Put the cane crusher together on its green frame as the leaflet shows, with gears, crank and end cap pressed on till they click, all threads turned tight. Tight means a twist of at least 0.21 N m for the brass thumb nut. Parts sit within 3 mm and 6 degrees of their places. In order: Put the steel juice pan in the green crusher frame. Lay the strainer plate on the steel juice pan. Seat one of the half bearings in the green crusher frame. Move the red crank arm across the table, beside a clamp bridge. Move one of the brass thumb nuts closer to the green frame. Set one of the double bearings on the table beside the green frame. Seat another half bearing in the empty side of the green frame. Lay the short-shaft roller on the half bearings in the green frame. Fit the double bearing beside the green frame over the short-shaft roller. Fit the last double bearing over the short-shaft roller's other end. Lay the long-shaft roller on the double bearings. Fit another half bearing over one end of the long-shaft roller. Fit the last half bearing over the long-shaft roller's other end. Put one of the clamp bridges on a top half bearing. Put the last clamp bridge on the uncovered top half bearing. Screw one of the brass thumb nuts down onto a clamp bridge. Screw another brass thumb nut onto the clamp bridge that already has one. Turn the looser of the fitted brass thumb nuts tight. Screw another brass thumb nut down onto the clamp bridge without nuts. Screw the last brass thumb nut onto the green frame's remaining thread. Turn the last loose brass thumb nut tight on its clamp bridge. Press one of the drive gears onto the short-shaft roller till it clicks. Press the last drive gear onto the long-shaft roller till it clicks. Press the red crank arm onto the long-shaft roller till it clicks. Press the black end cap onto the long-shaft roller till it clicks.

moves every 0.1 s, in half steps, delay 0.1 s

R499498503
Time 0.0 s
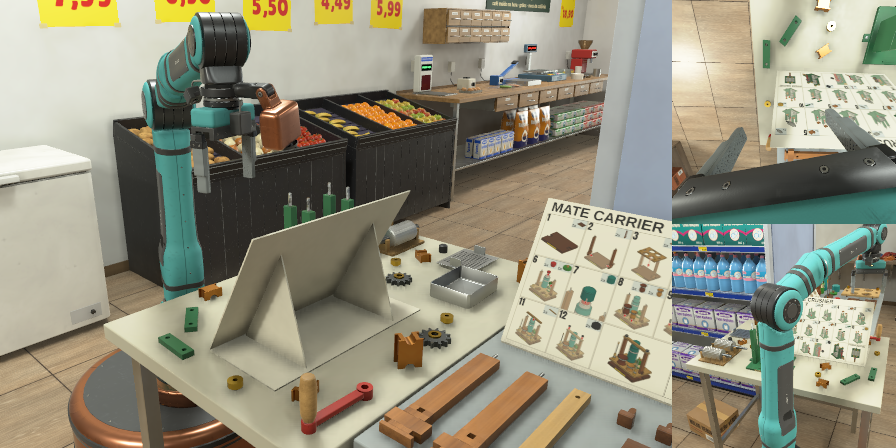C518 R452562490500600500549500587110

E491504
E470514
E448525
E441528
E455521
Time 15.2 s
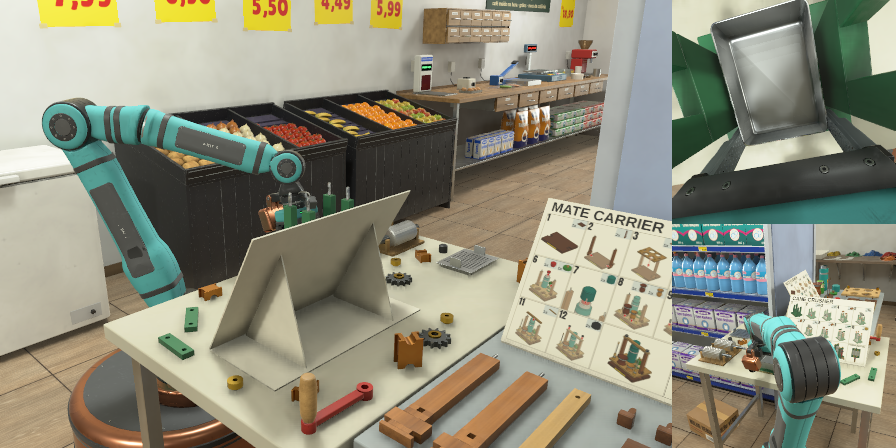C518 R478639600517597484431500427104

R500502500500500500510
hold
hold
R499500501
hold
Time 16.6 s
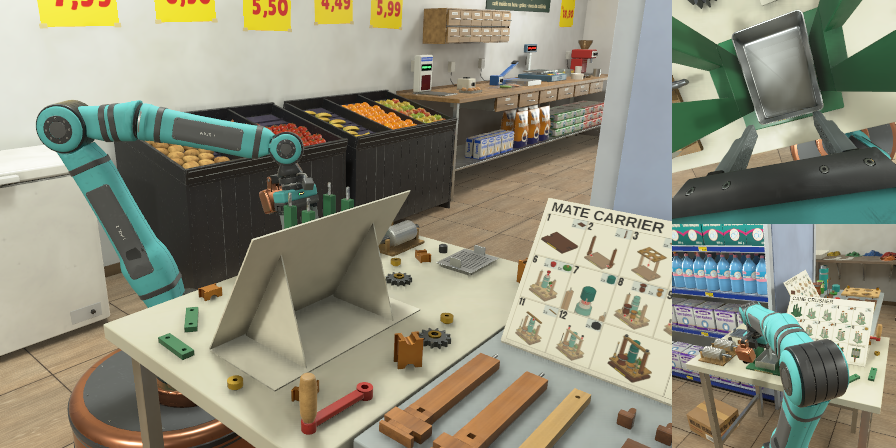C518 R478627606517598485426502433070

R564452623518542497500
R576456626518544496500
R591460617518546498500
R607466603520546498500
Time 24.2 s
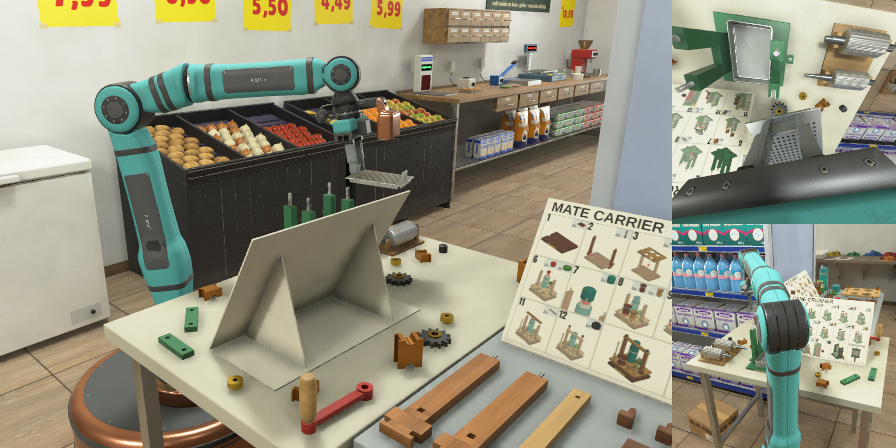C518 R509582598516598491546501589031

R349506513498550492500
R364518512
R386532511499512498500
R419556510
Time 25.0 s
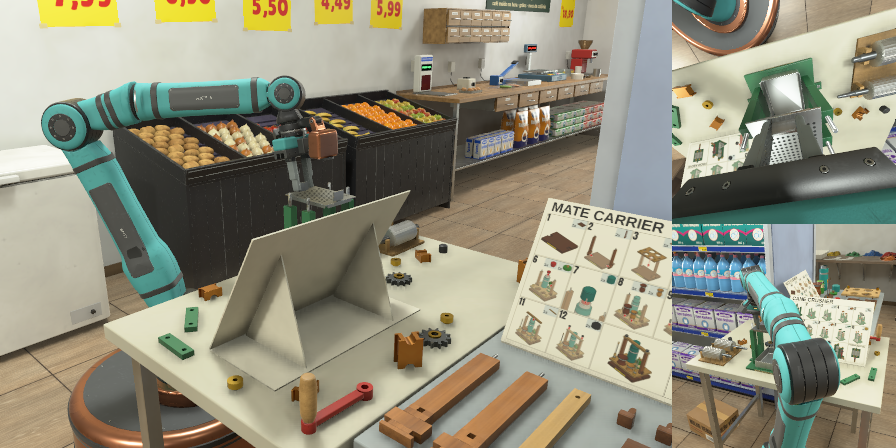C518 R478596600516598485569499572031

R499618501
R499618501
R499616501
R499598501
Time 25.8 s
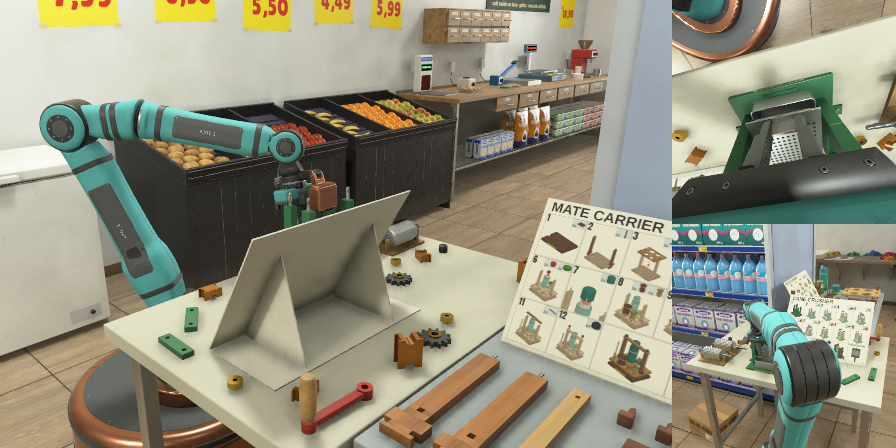C518 R478626600516598485569499572031

hold
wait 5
R501498501
hold
hold
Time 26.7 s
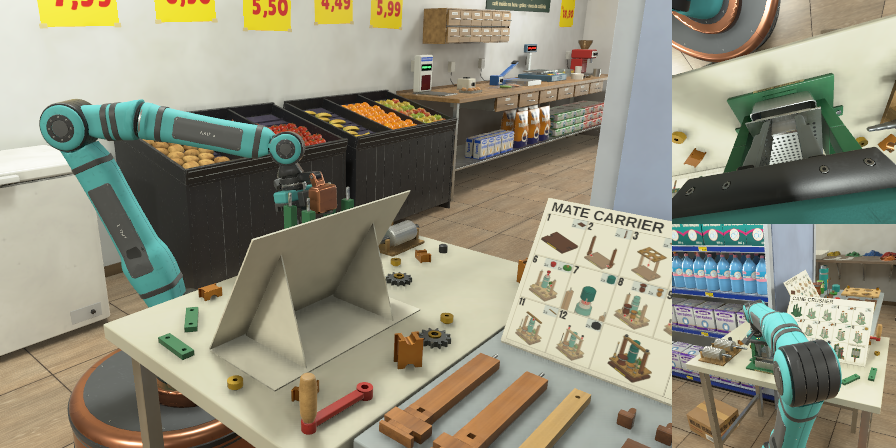C518 R478627600516598485569499572031

R500504503499500499500
R500510503
R499516501
R499518501
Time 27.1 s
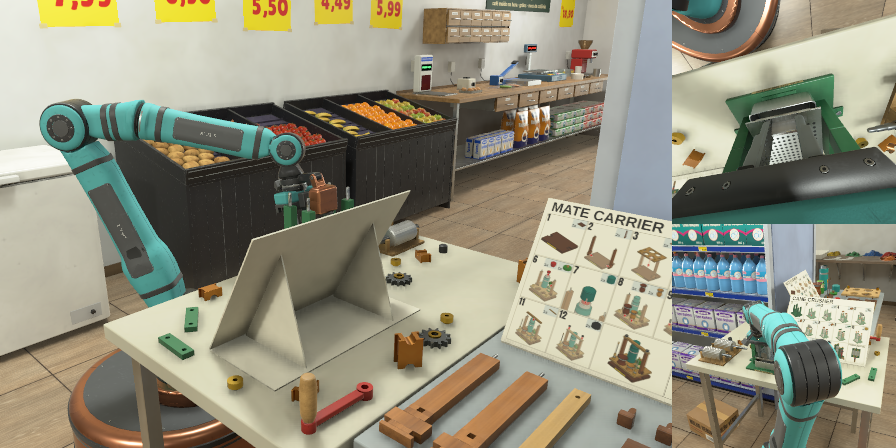C518 R478628601517597485569500572031

R499518501
R499516501
R499512501
R500510500
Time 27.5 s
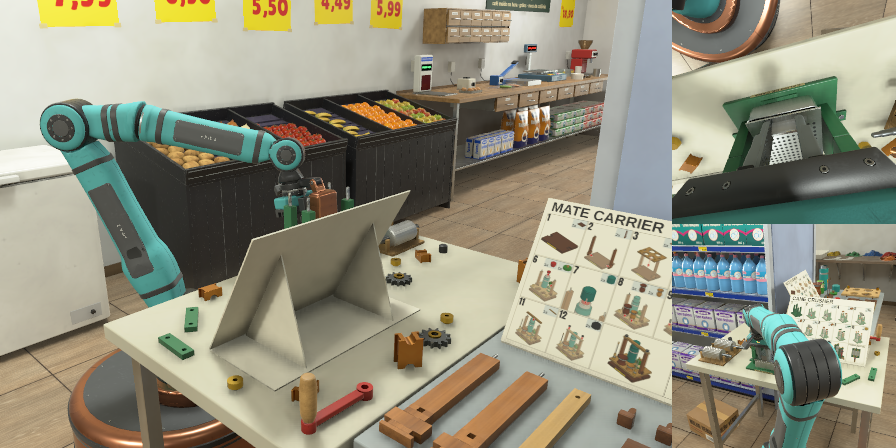C518 R478631601517597485569499572031

hold
hold
R499502501499500499500
hold
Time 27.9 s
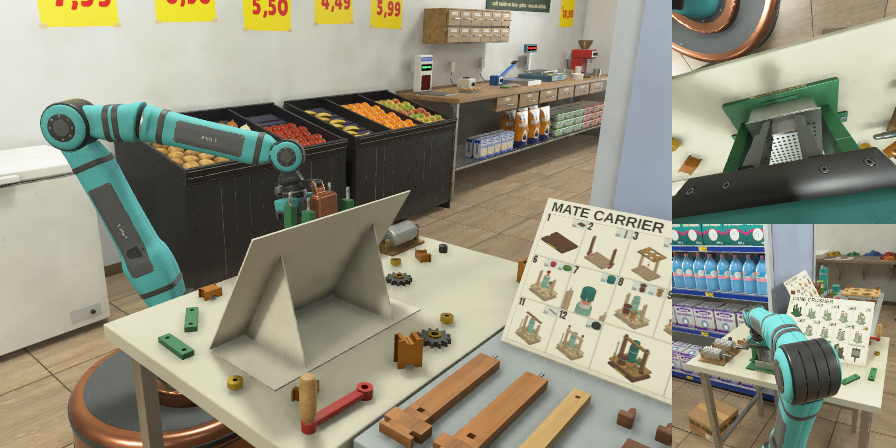C518 R478632601516597485569500572031

hold
hold
R500502500500500500515
hold
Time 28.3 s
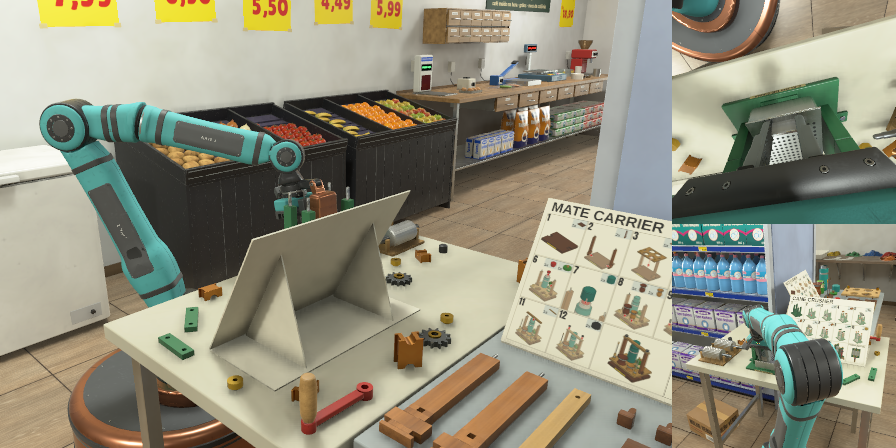C518 R478632601517597484569500572032

hold
hold
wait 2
R496484504
R493464507
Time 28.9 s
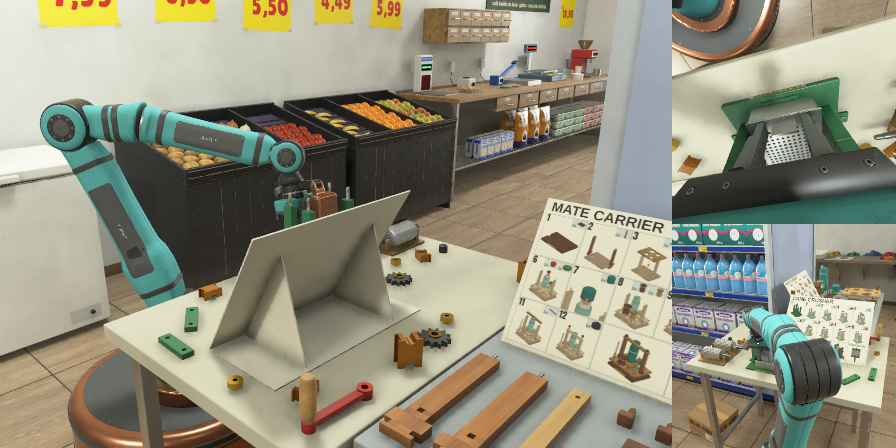C518 R478632601517597484569500572046

R488430511500496503500
R486402514500490506520
R487374512500482508500
R490360510500478511500
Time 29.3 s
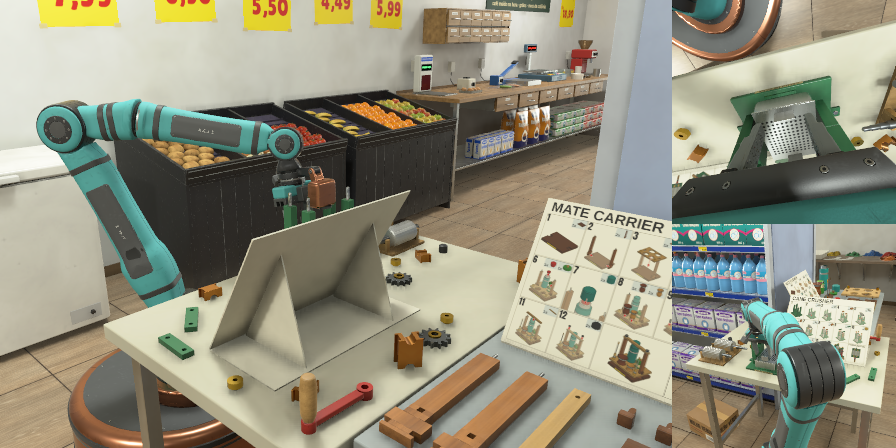C518 R477622602516597484567501574066

R498352507501474513500
R508356509501474514500
R528370516501474514500
R551390527500476514500
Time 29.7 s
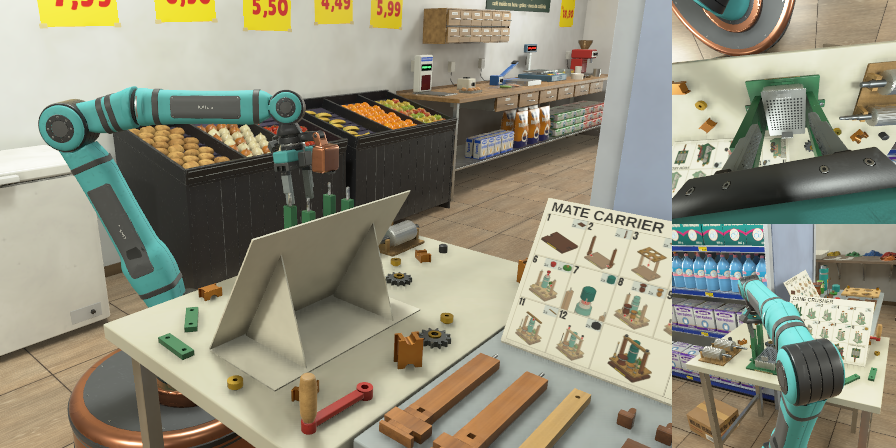C518 R477600603512598487557504582066

R580416541500476514500
R606440550501474513500
R624464560501472513500
R634480565503472514500
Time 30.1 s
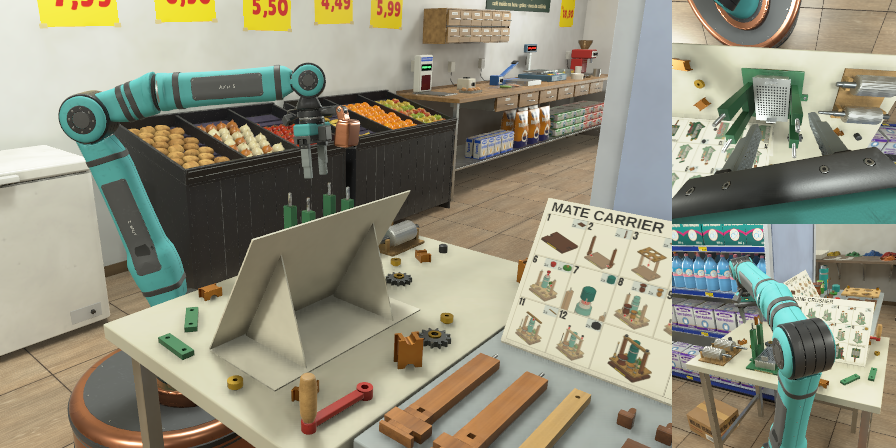C518 R489587609506599488545508589066

R636494568504472513500
R637502566504472514500
R638514559505472513500
R637526551504472511500
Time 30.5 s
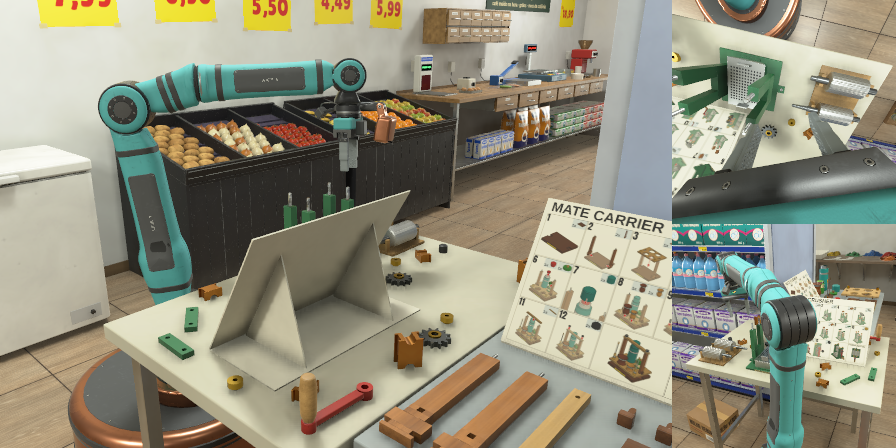C518 R510585619500599490530510595066

R633546536505472511500
R627564520505472511500
R615584503506472511500
R606598488506472511500
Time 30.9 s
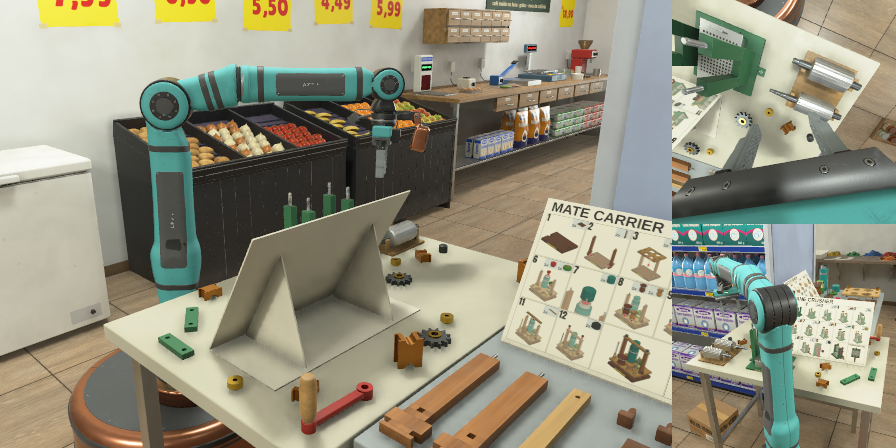C518 R531593625495600492514509599066

R596608476505472511500
R588614468507472511500
R582618464507472512500
R580620461506472510500
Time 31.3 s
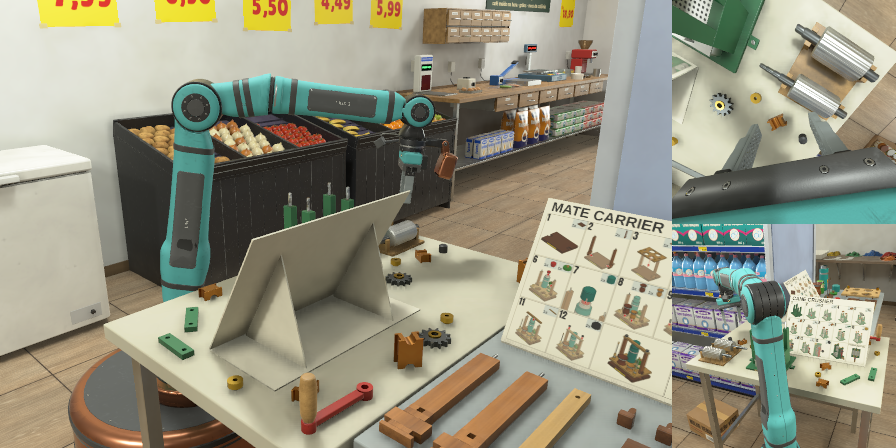C518 R546610622489599494499506600066

R577618461506474510500
R573612463507474509500
R558592468507478509500
R542568476505484505500
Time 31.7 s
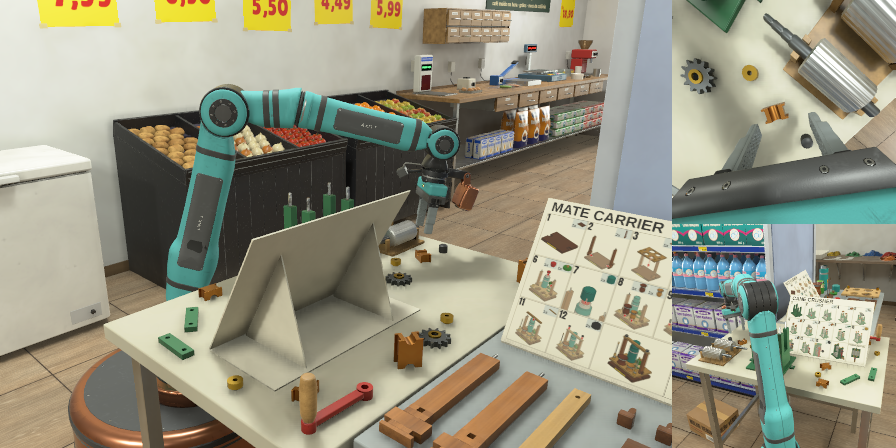C518 R559628616484599495484502599066

R523538486
hold
R503504497500498500500
hold
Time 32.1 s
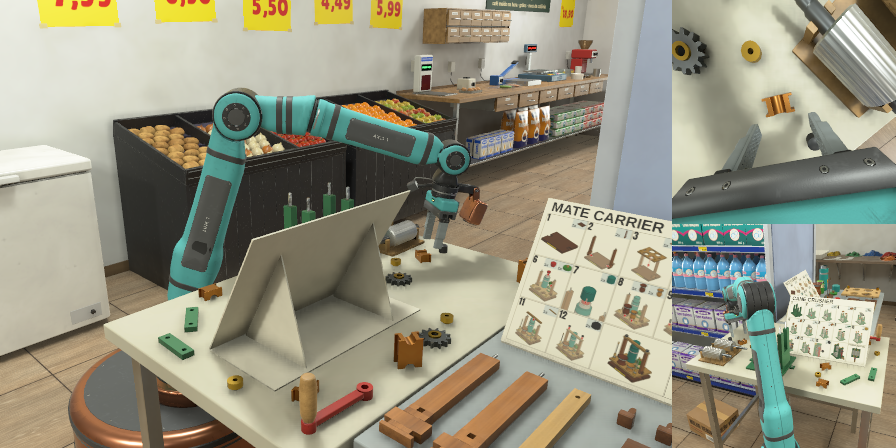C518 R563635613482598496479500598066

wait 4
R496496499
hold
hold
R493506494
R490520490
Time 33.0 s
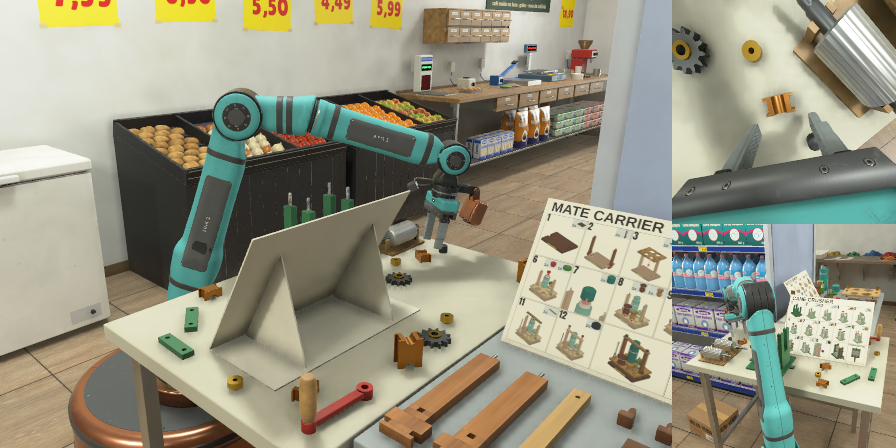C518 R563635613482598496479500598066

R490536490500502500500
R493546494
R497544497
R498536500
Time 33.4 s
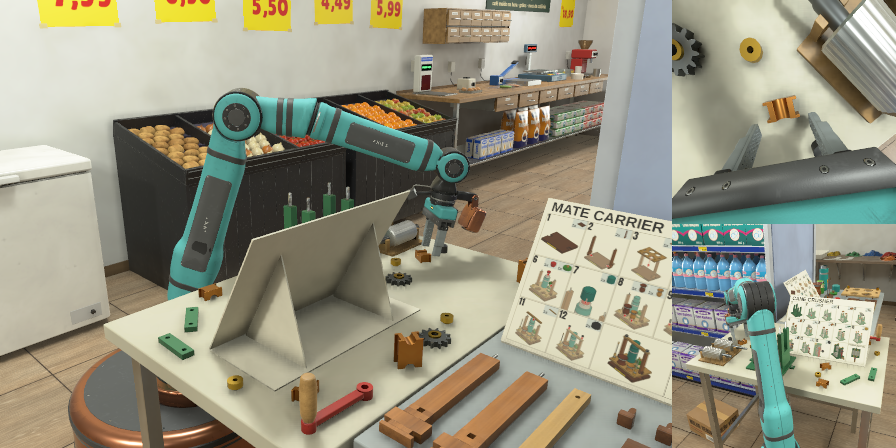C518 R562641612482598496479500598066

hold
R496508499
hold
R496498499500500500460
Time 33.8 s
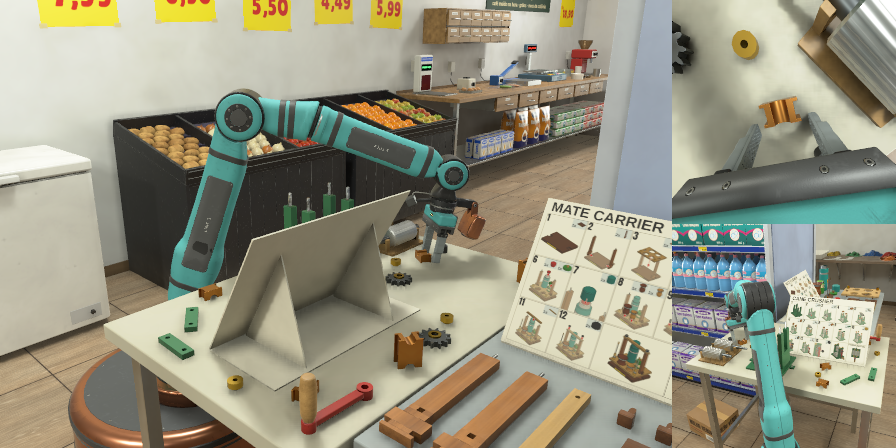C518 R562645612482598496479500598066

R498498500500500500460
R498498500500500500460
R498498500500500498490
R498496500500500498490
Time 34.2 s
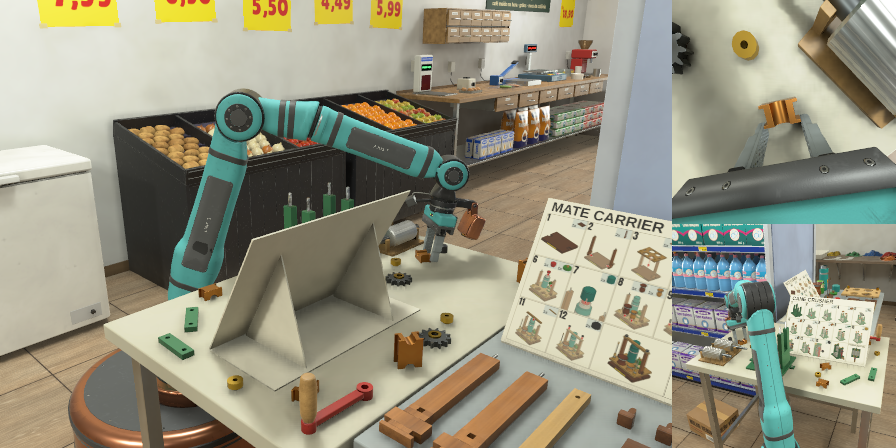C518 R562645612482598496479500598045

R498488500500500498490
R498476500
R498454500
R498438500
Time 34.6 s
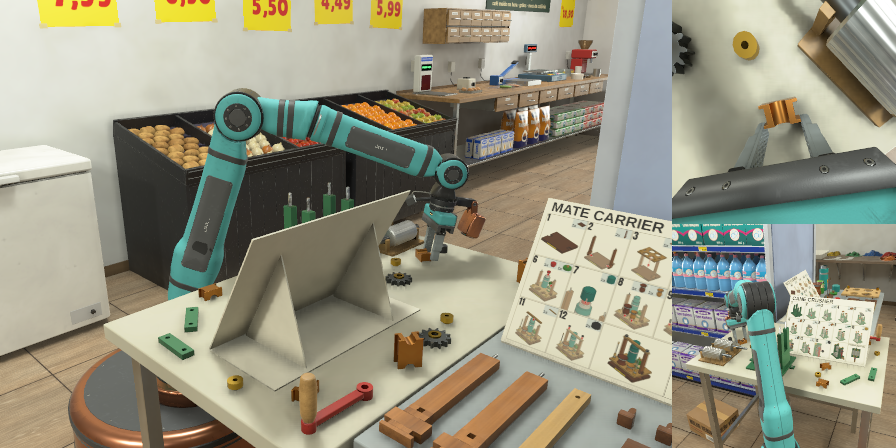C518 R562643612483598496479500598045

R498436500
R498446500
R496466499
hold
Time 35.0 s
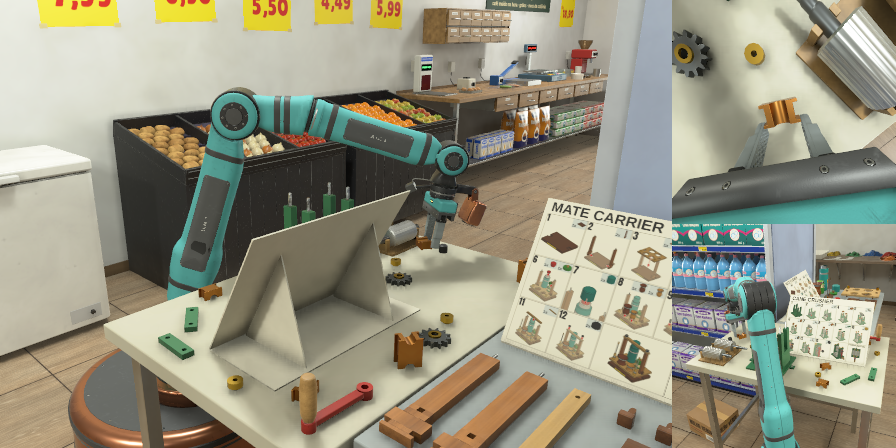C518 R562635612483598496479500598045

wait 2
R498496500
hold
R498494500
R492480498500496500500
R484460497500492500500
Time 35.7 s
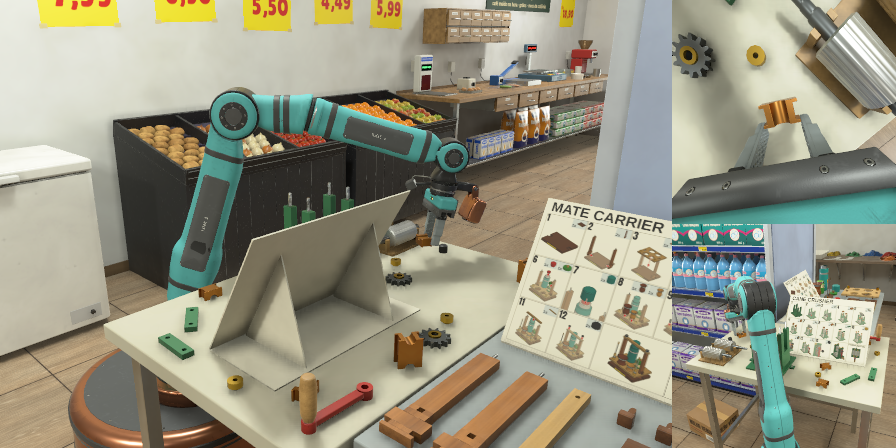C518 R562633612483598496479500598045

R470426496500484500500
R456394494500478500500
R446370493500474500500
R440356493500472500500
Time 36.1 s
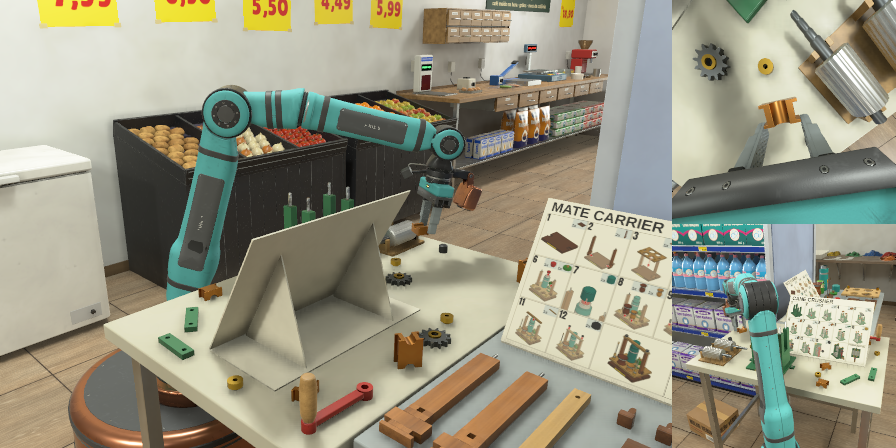C518 R558623612483598495471500596045

R437352492500470500500
R434352493500470500500
R426356491500470500500
R418366491500470500500
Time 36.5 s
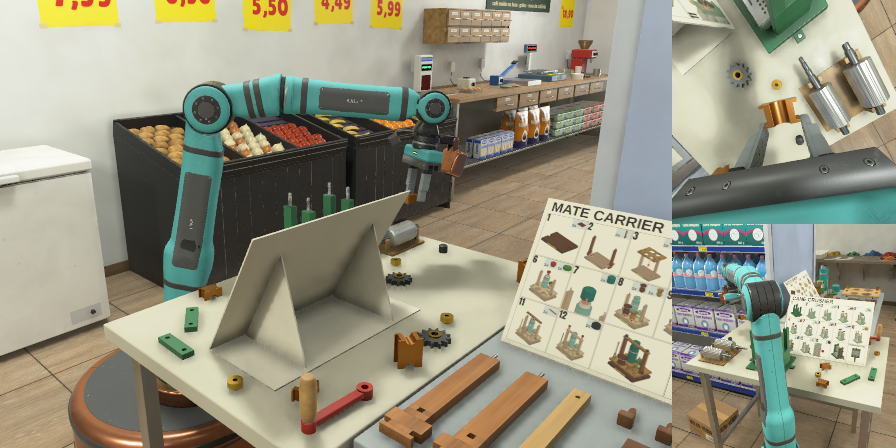C518 R548600611485599492456500590045

R406392490499472502500
R396422489499474502500
R378460488499474502500
R363488485499472502500
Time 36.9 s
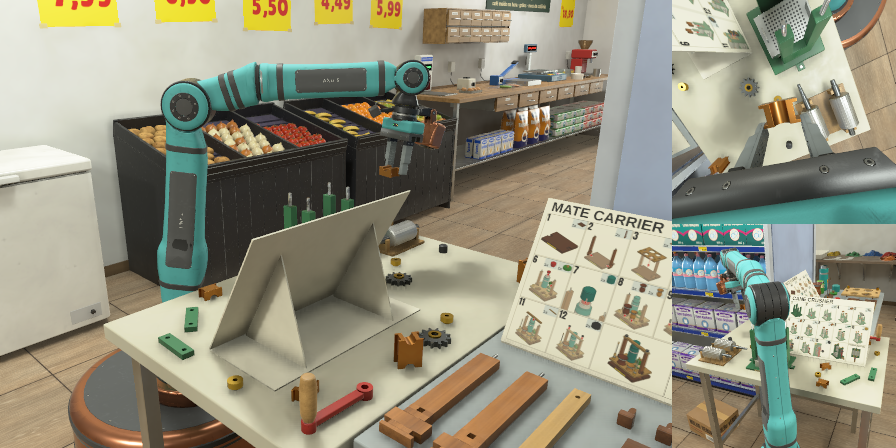C518 R534585609486598490443500582045

R352512483499472502500
R355524484499474502500
R380526487500478500500
R410522492501484501500
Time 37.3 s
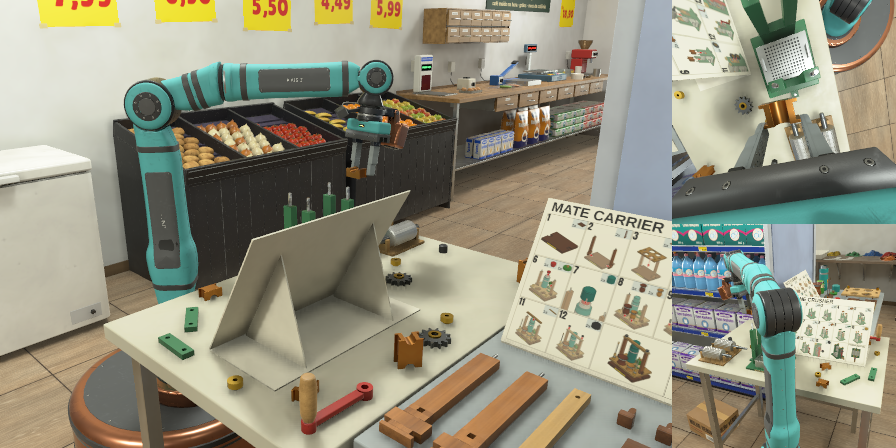C518 R513586607487598487432501573045

R446512495501490501500
hold
hold
hold
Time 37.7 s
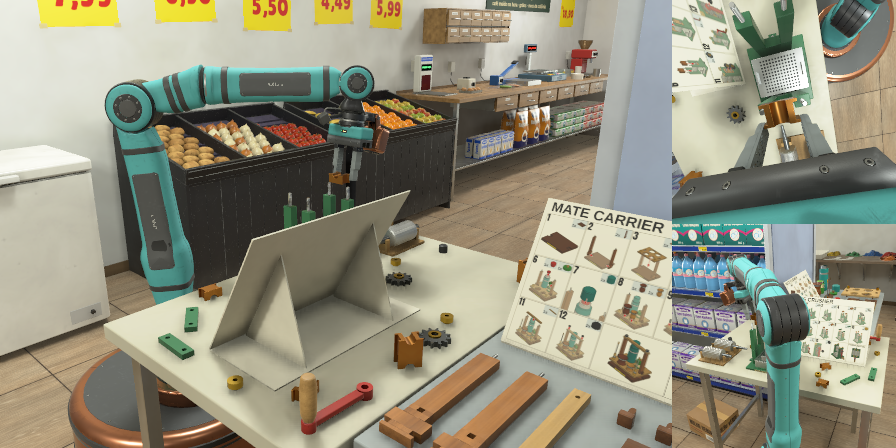C518 R504589606487598487427500569045

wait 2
R496506501
R496518501
R496538501
R496552501
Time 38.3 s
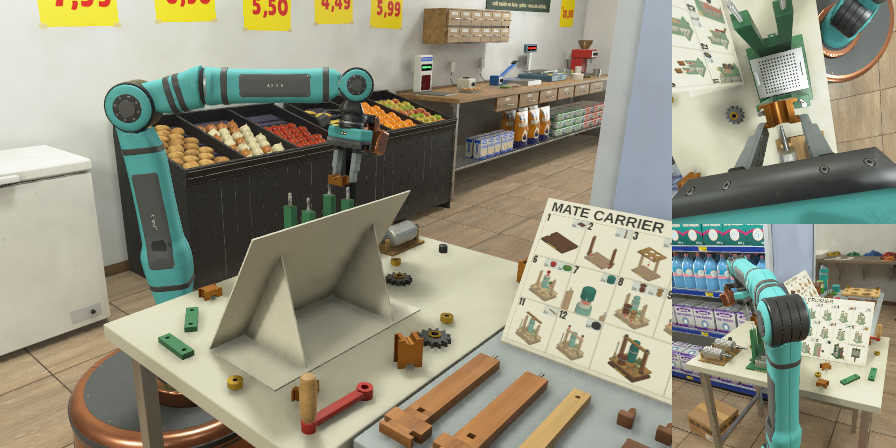C518 R504590606487598487427500569045

R496554501
R499550501
R497552500
R499558501
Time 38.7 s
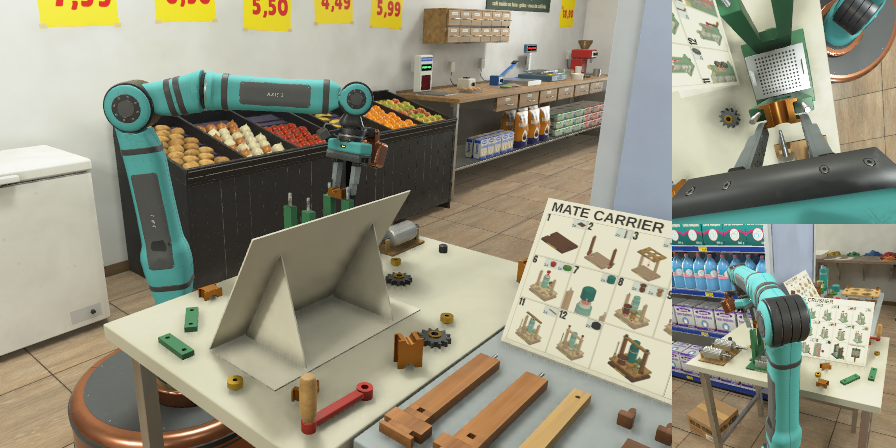C518 R504599606487598487428500569045

R497566500
R497574500
R497576500497500500500
R497574500
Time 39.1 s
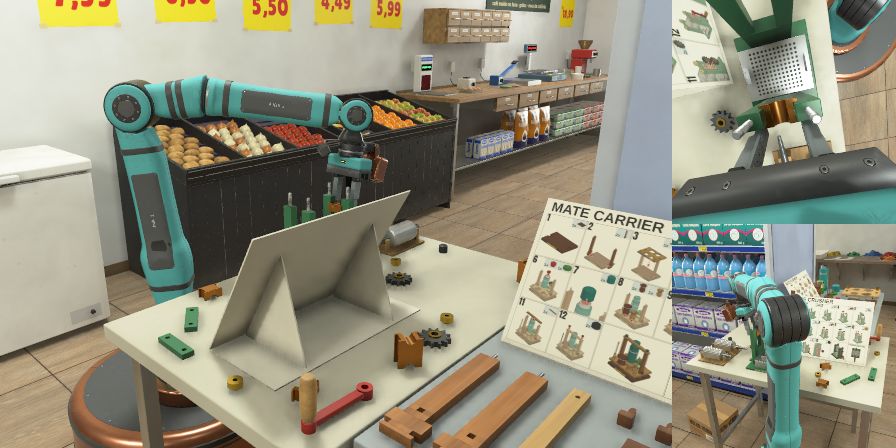C518 R504609606487598487428500569045

R497570500
R497564500
R497550500
R499532499
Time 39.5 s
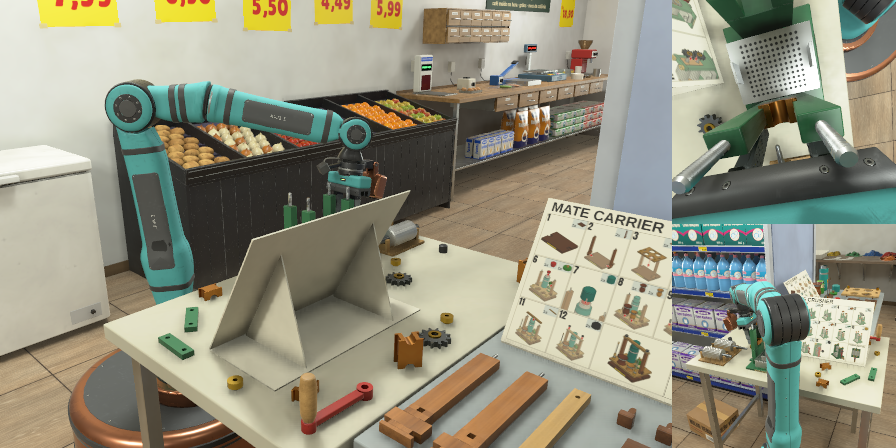C518 R504621606488598487427500569045

R499516499
hold
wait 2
R497502500500500500513
hold
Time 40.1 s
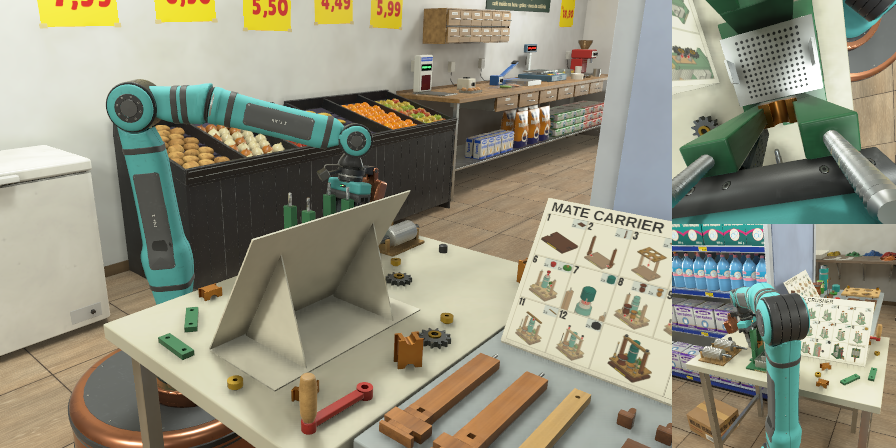C518 R504623606487598486427500569045

hold
hold
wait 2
R501482501
R503462503
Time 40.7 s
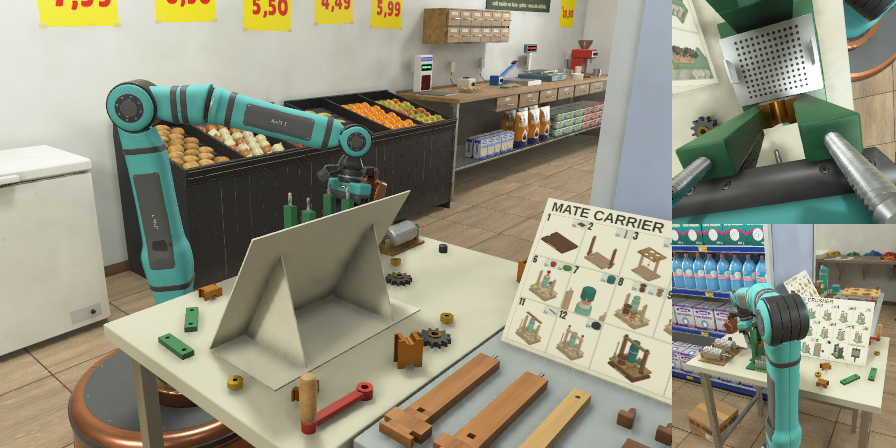C518 R504624606487598486427500569058

R507426507
R507396510
R505368509
R501352504
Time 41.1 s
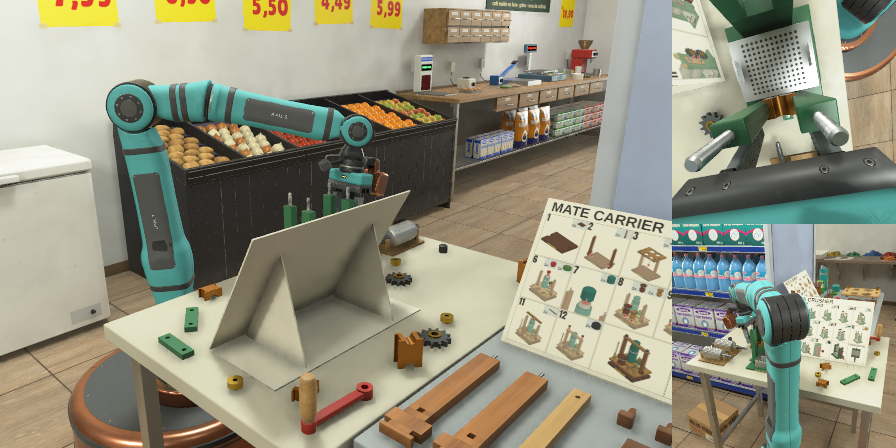C518 R505615607488598486427500569058

R494348497500502500500
R486352488500506500500
R468370469500516500500
R450390448500526500500
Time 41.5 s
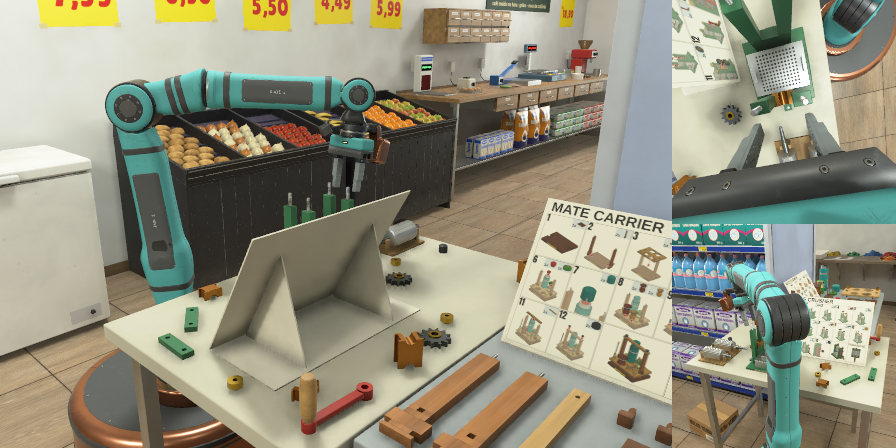C518 R505593607488598487428500569058

R427418423500536500500
R410442405500540500500
R399466393499544502500
R393482386499544502500
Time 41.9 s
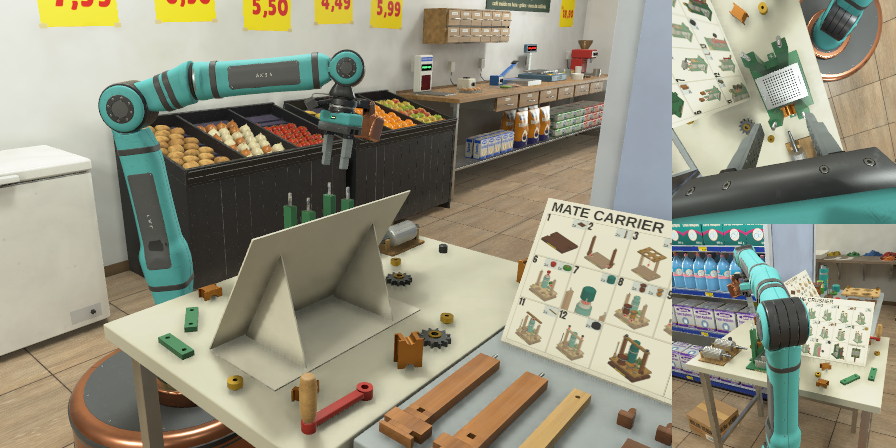C518 R496578597486598489440500580058

R390494383499544502500
R390504383499544502500
R392516382499544502500
R395530385497544501500
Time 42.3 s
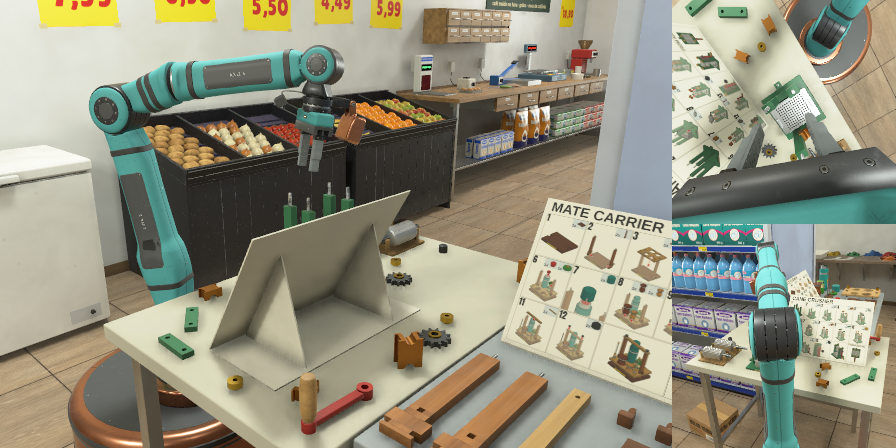C518 R482576582484598493457500590058

R397546390497544501500
R402564395498544501500
R408582402498544501500
R414598408498540502500
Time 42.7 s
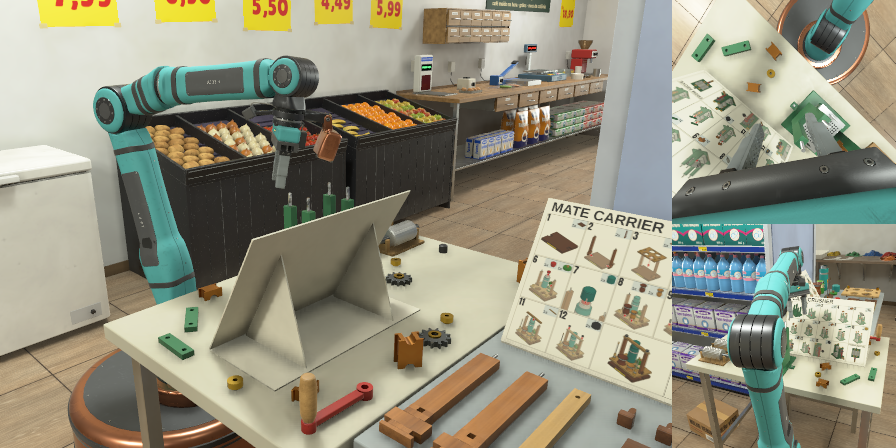C518 R464582562482598498483499599058

R421608415498530500500
R424614418498518500500
R427616423
R431614427
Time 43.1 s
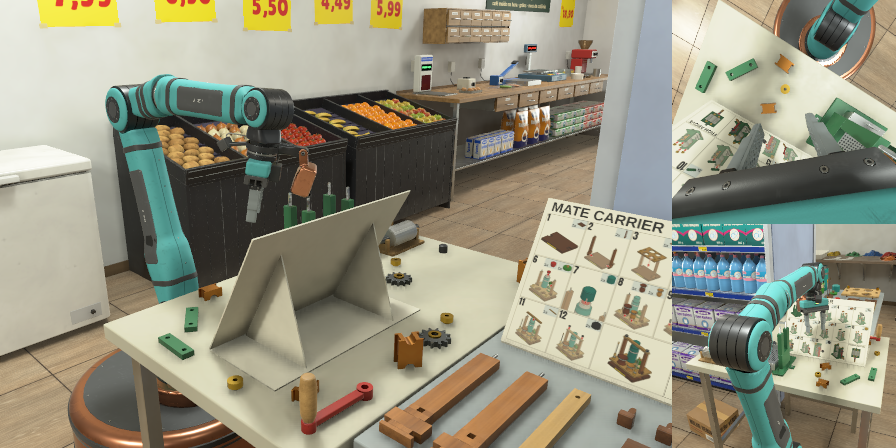C518 R452598548482598501501499600058

R445596441
R459572455
R475544475
R486522486
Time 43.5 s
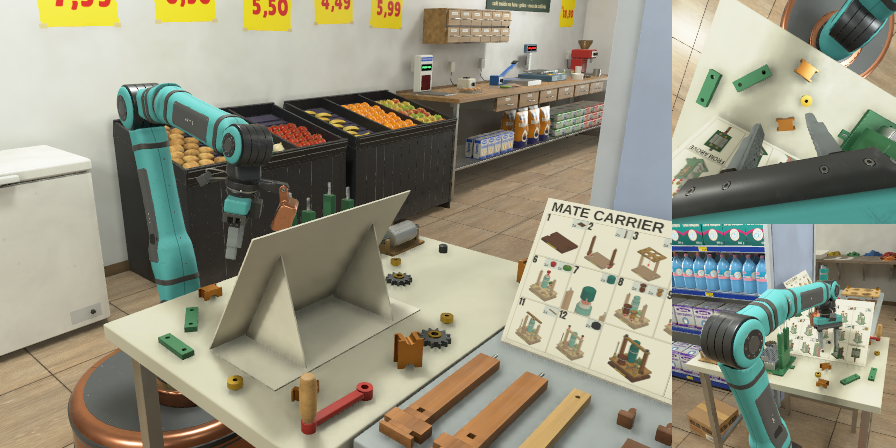C518 R443614538482598501503499600058

hold
hold
hold
hold
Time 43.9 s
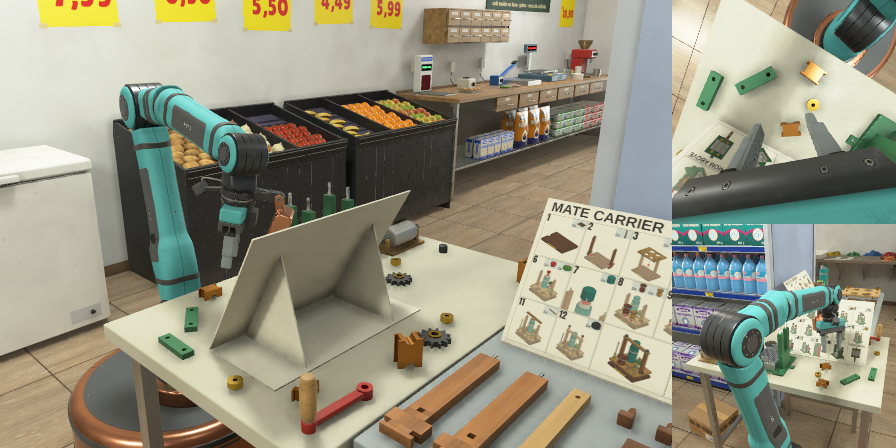C518 R441617537482598501502500600058

hold
hold
R500500502
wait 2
B499498503
R498498502 B494492512
B488482525
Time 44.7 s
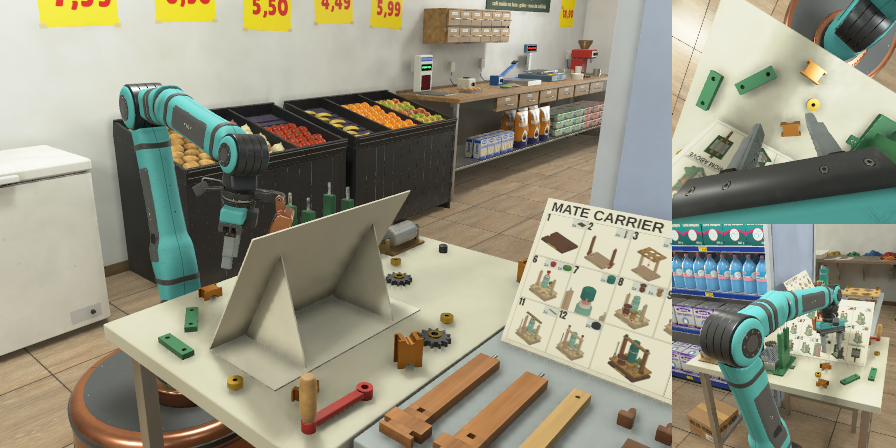C518 R442617537482598500502500600058

B481472539
B476463552
B471456562
B468450570
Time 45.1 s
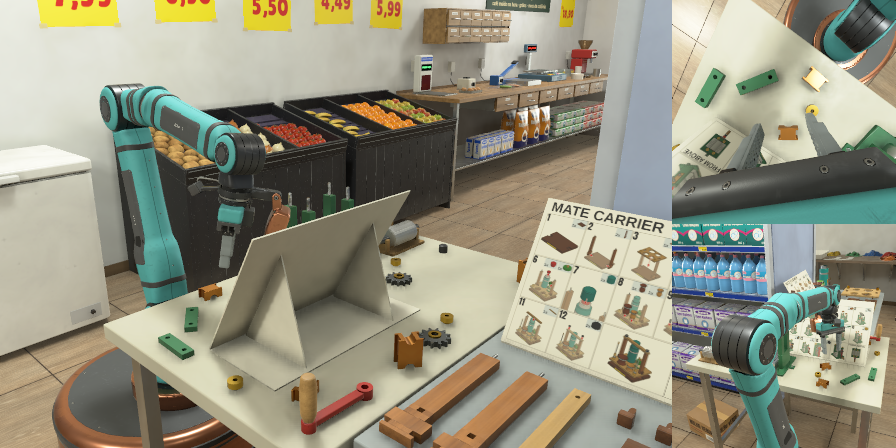C518 R439617538482598498492500600058

B466445576
B465443580
B464442581
B465444578
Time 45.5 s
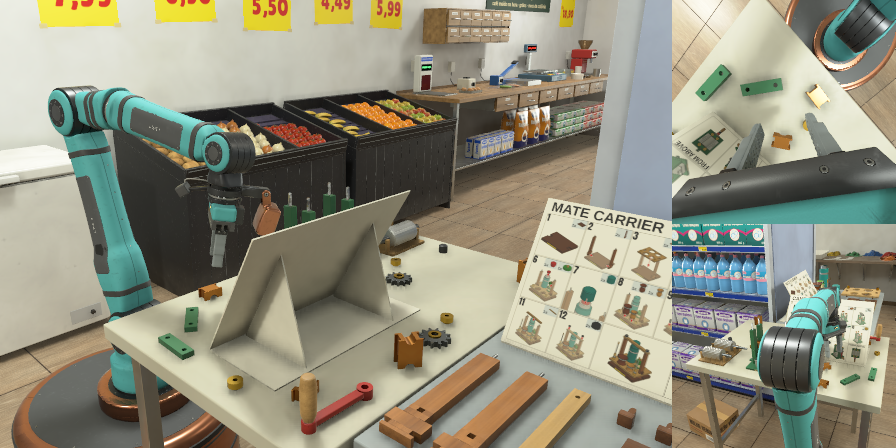C518 R433617538483598495471500596058

B467448573
B471453566
B474460556
B479469545
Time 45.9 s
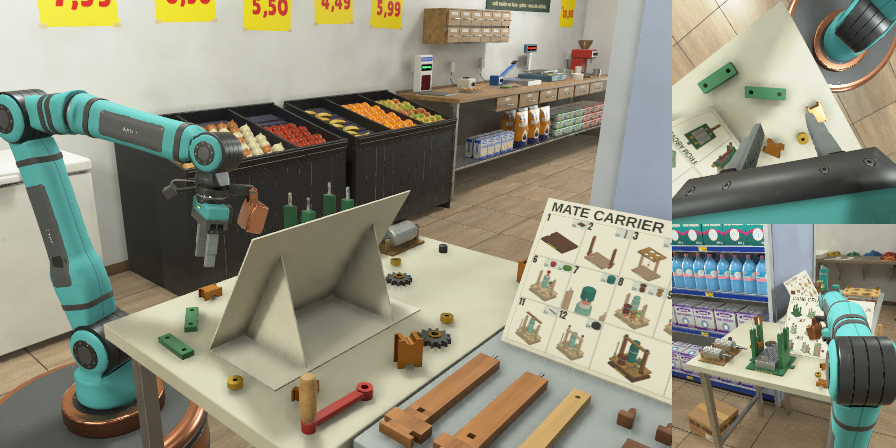C518 R427617538484598491452500588058

B485478532
B492488518
hold
B500500501
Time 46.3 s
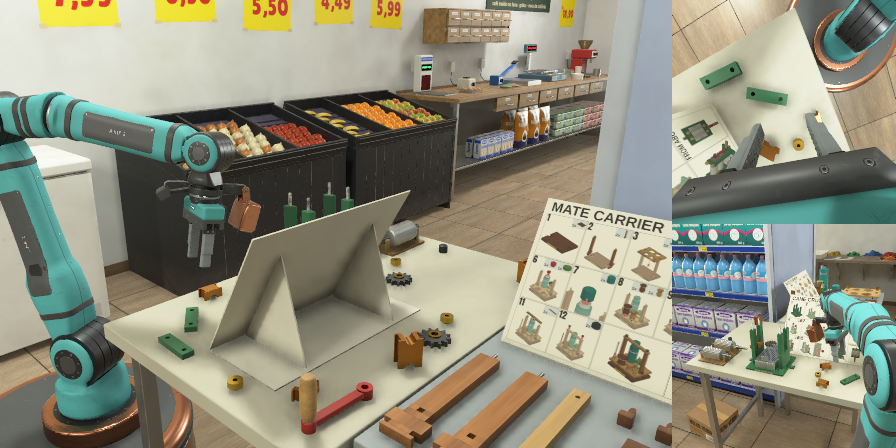C518 R425617537485598490444500583058

B499499501
B498498503
B498497504
B498496505
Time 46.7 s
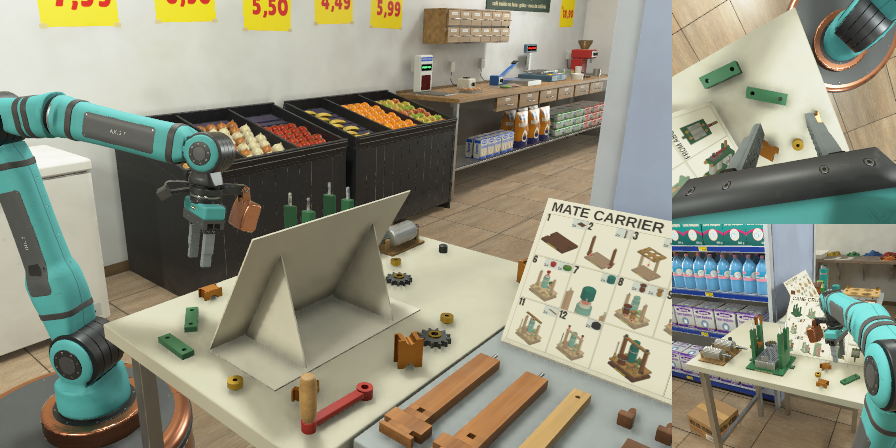C518 R425617537485598490443500582058

B497495506
B496494508
B495494509
B495494510
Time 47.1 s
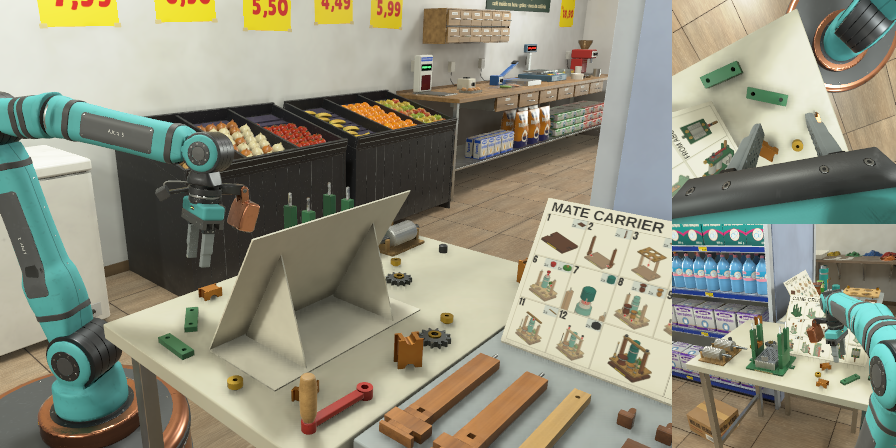C518 R425617537485598489442500581058

B495493510
B495492511
B494492512
B494492512
